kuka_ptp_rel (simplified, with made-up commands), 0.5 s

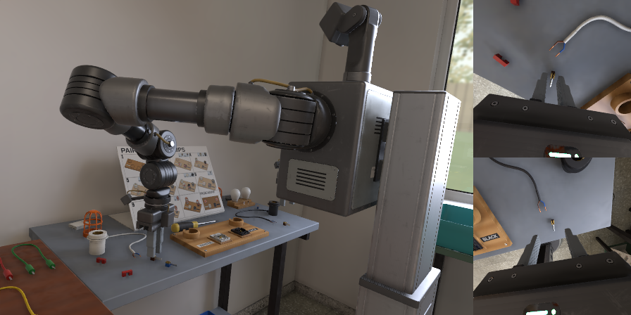R joints 105 39 -120 137 -68 -7 7, 372 -264 96, 0 0 -100, -7 -100 0, 50. L joints 94 45 -120 122 -65 -11 7, 413 306 29, 0 0 -100, 40 -92 0, 20. Torso joints 743. Base. Camera -284 787 403, 66 -74 -12, -73 -67 9

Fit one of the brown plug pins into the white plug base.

L: PTP_REL {A1 -0.78, A2 -0.10, A3 -0.11, A4 -0.56, A5 0.44, A6 -0.56, A7 -0.74}
